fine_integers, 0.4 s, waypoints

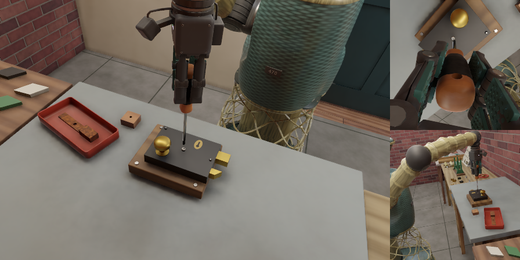R 732 -59 228, 0 0 -100, -79 -61 0, 30. Camera 1107 143 540, -65 -30 -70, -49 87 8
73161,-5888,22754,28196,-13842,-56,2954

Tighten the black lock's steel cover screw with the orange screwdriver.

73342,-5669,22725,31410,-401,-35,0
